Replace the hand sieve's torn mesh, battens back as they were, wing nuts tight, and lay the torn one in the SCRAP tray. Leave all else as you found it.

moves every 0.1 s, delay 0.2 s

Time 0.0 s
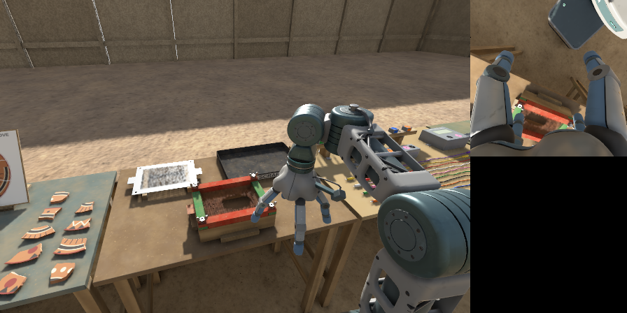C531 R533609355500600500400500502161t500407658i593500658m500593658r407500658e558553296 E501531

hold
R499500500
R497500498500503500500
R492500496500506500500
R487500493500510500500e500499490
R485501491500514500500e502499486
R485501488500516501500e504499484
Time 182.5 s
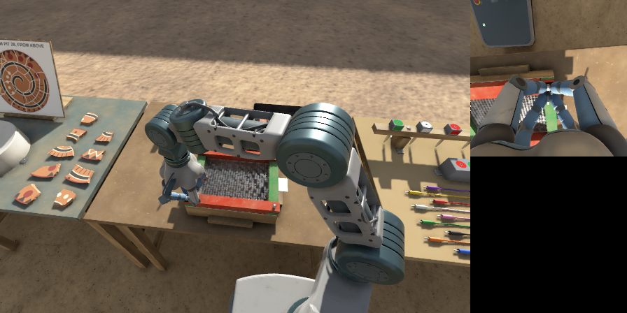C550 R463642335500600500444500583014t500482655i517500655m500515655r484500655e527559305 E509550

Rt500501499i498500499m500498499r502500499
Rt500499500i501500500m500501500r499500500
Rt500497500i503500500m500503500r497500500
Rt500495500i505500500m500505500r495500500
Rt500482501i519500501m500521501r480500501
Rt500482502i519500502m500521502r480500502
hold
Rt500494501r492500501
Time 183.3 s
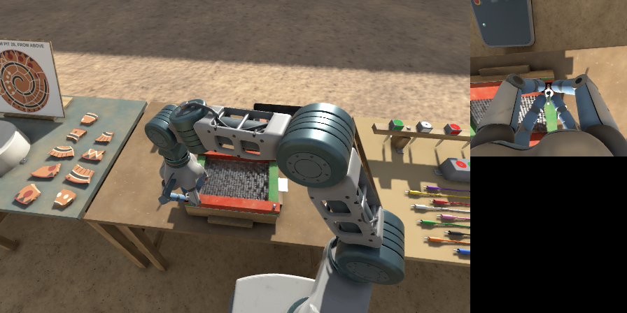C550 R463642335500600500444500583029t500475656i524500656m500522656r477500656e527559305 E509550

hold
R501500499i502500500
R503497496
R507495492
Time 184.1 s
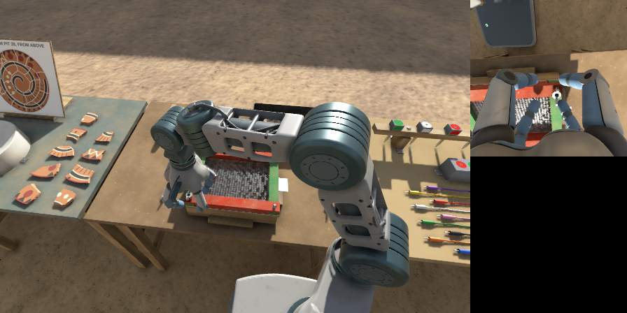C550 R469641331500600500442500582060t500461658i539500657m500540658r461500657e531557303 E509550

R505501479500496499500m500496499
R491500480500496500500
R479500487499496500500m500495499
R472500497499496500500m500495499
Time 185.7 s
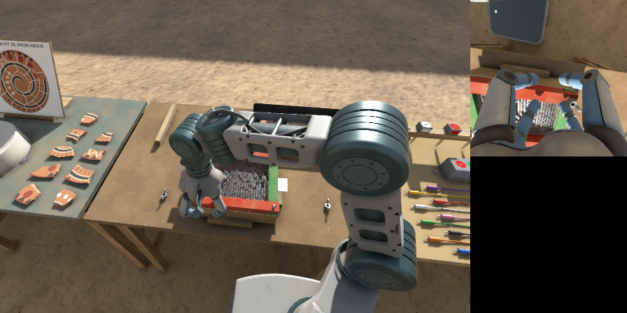C550 R475641325500600500425500566065t500461658i539500657m500544658r461500657e539553298 E509550

R472500506500495500500
R478501517500495500500
R493501523500496500500m500504501
R508501523500496500500m500505501
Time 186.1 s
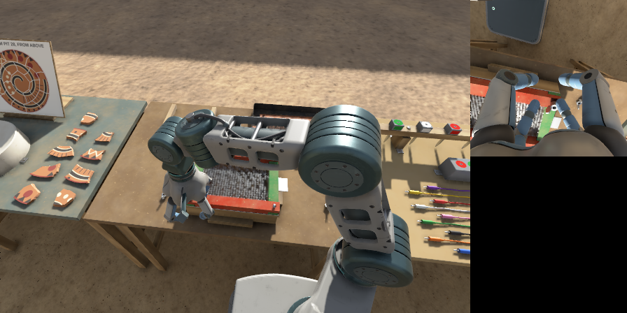C550 R466641325500600500422500562055t500461658i539500657m500534656r461500657e533555300 E509550

R521500517500496500500m500506501
R529500510500497500500m500506501
R529500498500497500500
R523500487500497500500
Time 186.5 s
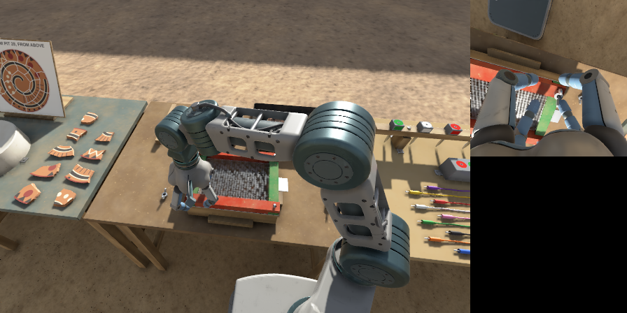C550 R470641333500600500418500557061t500461658i539500657m500541658r461500657e532556303 E509550

R509500479500496500500m500496500
R495500478500496499500m500494499
R481500484500496499500m500493499
R472500491500495500500m500494499
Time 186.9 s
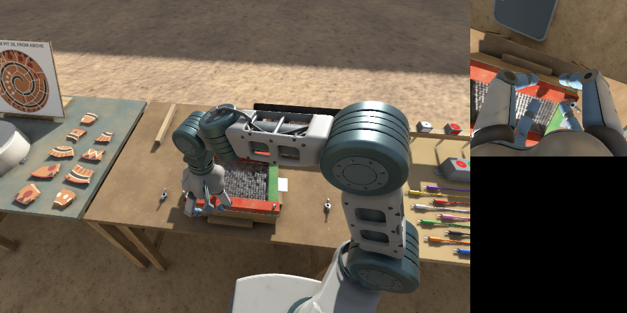C550 R477641328500600500415499553065t500461658i539500657m500544658r461500657e539553299 E509550

R472501503500495500500
R478501514500496500500
R492501522499496500500m500505501
R506500524500496500500m500506501
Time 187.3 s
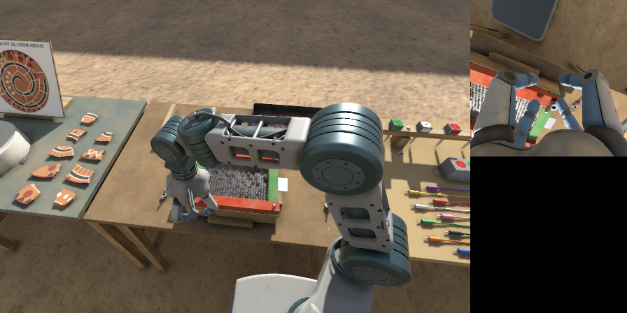C550 R468641326500600501412500547054t500461658i539500657m500534656r461500657e533554300 E509550

R519500520500496501500m500506501
R527500513500497501500m500505501
R529500501500497500500m500502501
R524500489500496499500
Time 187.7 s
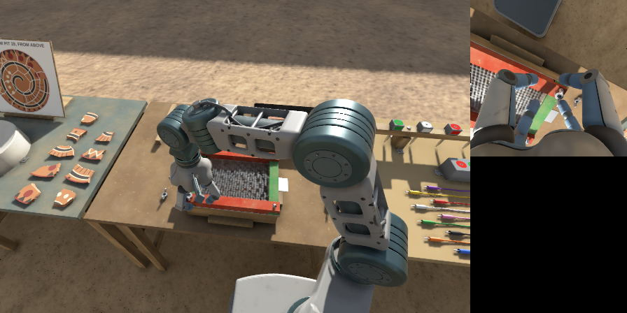C550 R473642335499600500409500541063t500461658i539500657m500543658r461500657e534555303 E509550

R510500480500496499500m500496500
R496500478500496500500m500494499e502501490
R482500482500496500500m500493499
R474500488500495500500m500494498
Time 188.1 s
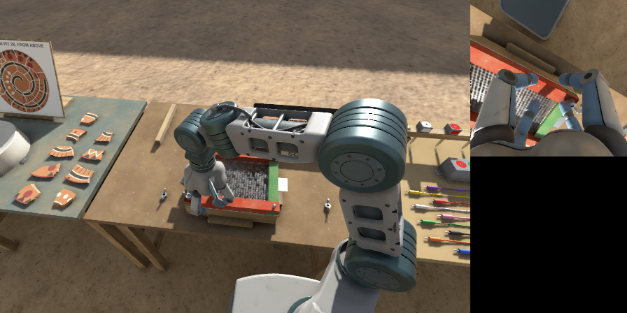C550 R478642330500600500407500537065t500461658i539500657m500545659r461500657e539553300 E509550

R472501500500495500500
R477501511500496500500
R490501521500496500500m500505501
R500501524500496500500m500506502
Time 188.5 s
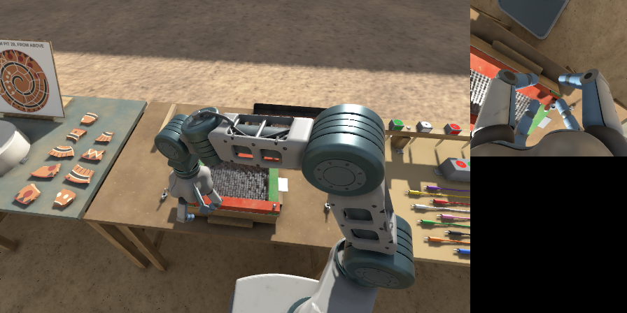C550 R469642327500600500405500531054t500461658i539500657m500534656r461500657e534555300 E509550

R495501516m500507502
R486502505
R486502499
Rm500499500
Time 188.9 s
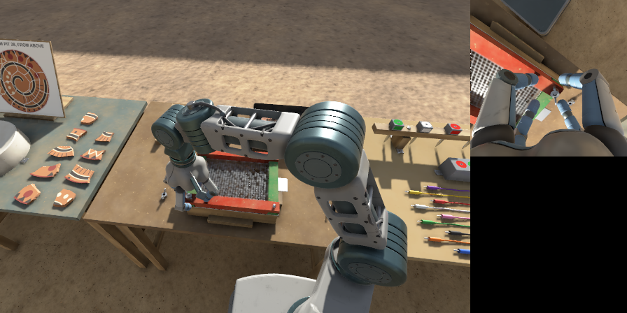C550 R465642335500600500404500527060t500461658i539500657m500540658r461500657e529557304 E509550

Rm500499500
Rt500505500i496500501m500494500r505500500
hold
Rt500505500i496500500m500494500r505500500
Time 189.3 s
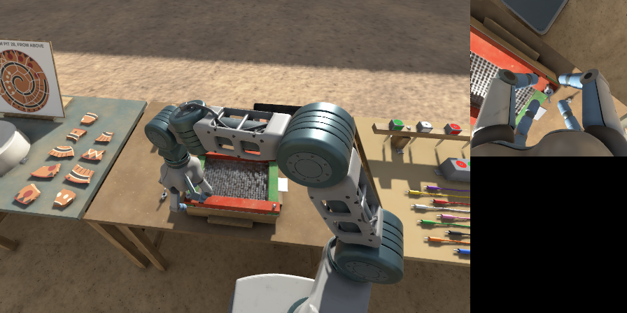C550 R463642334500600500404500527060t500461658i539500657m500540658r461500657e527558305 E509550

Rt500505500i494500500m500494500r505500500
Rt500505500i494500500m500494500r505500500
Rt500505500m500494500r505500500
Rt500505500i494500500m500494500r505500500
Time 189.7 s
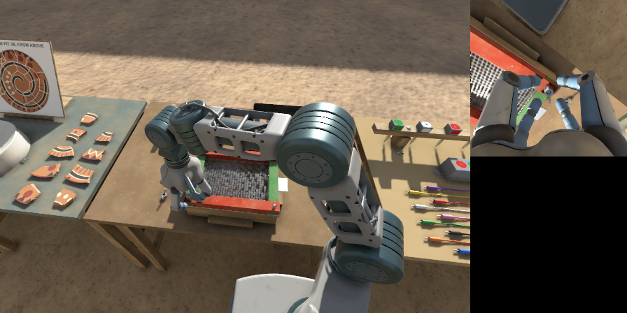C550 R463642334500600500404500527046t500468658i534500658m500533658r467500657e527558305 E509550

Rt500505500i494500500m500494500r505500500
Rt500505500i494500500m500494500r505500500
Rt500505500i494500500m500494500r505500500
Rt500505500i494500500m500494500r505500500
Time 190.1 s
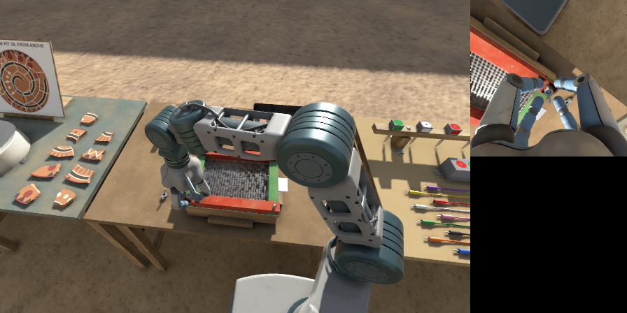C550 R463642334500600500404500527033t500474658i527500658m500526658r473500657e527558305 E509550

Rt500505500i494500500m500494500r505500500
Rt500505500i494500500m500494500r505500500
Rt500505500i494500500m500494500r505500500
Rt500505500i494500500m500494500r505500500
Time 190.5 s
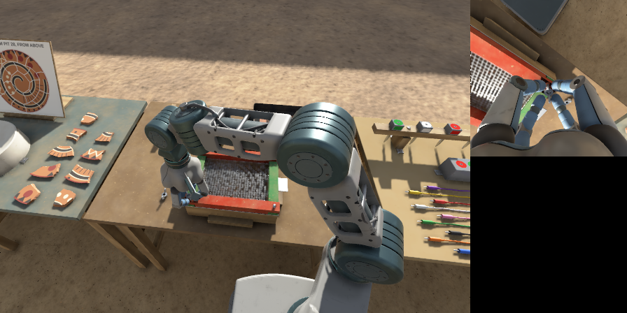C550 R463642334500600500404500527019t500481658i519500658m500518658r479500658e527558305 E509550

Rt500501500i494500500m500499499r505500500
Ri499500499r505500500
Rt500504498i494500497m500493497r504500498
Rt500508496i490500494m500487494r508500495
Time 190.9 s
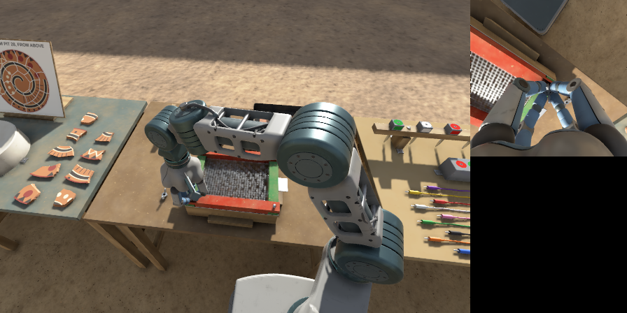C550 R463642334500600500404500527016t500483658i517500659m500517658r483500659e527558305 E509550

Rt500509496i487500494m500485494r510500494
R500501500500503500500i487500494m500487494
R500500500500522500500i488500494
R500500500500542500500
R500501500500552500500t500509496i487500493m500486493r511500494
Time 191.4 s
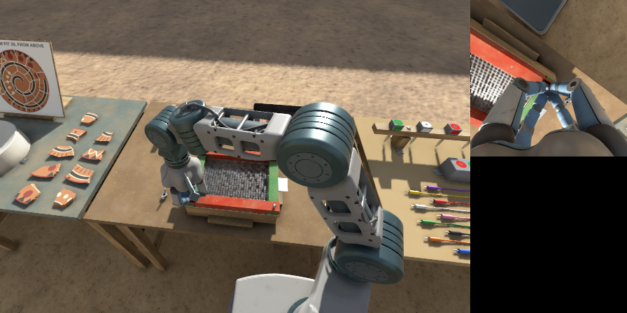C550 R463642334500600500408500539013t500484658i516500658m500516658r484500657e527558305 E509550

R500500500500553500500i486500493
R500500500500553500500
R500500500500554500500e501504499
R501500500500554501500
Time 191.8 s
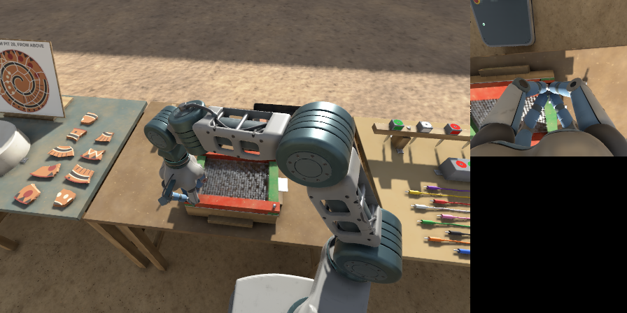C550 R463642334500600500452500588013t500484658i515500658m500516658r484500657e526558305 E509550

R501500500500554501500
R500500500499554500500
R500500500499554500500
R500500500500553500500
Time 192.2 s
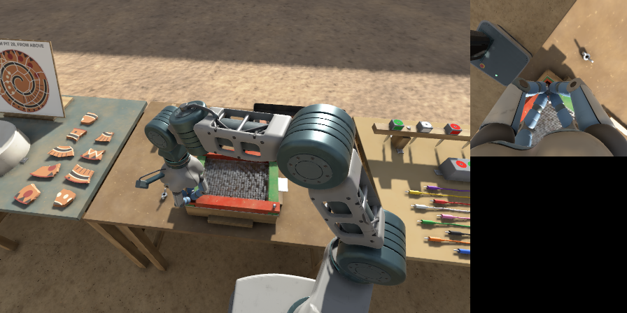C550 R463642334500600500529500596013t500484658i515500658m500516658r484500657e527559305 E509550

R500500500500554500500
R500500500500554500500e501504499
R500500500500550500500
R500500500500532500500
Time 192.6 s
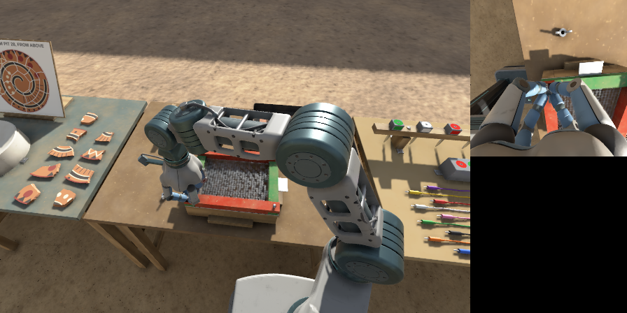C550 R463642334500600500588500547013t500484658i515500658m500516658r484500657e527559305 E509550

R500500500500513500500
hold
hold
Rt500507497i490500495m501489495r507500497
